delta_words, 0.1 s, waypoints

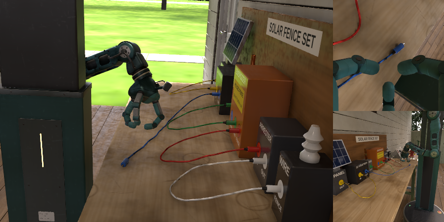R -65 384 984, -9 80 -60, -94 -27 -22, 31, tips 0 -24 137, 20 12 137, -21 12 136. Base. Camera 469, 1 32 95, 100 -5 0

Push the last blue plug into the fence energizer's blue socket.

R left 11 down 10 near 11 ccw 1 tipright 1 close 1i500500500m501500501 B500500500
